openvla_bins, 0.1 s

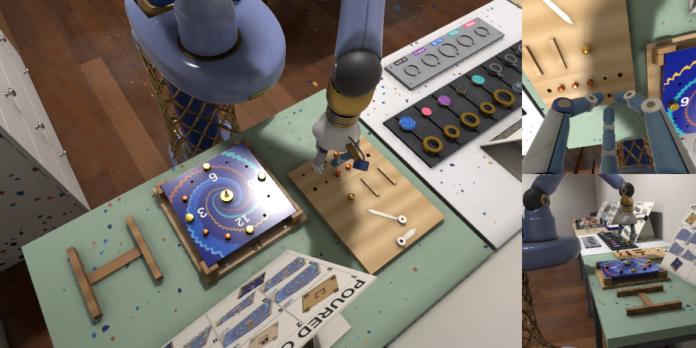R 144 -29 738, -1 50 86, -99 -14 7, 19, tips 0 -17 146, 15 8 147, -15 9 147. Base. Camera 715, 1 -50 -86

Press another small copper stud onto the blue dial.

137 131 137 128 128 128 33 128 128 128 128 128 128 128 128 128 128 128 128
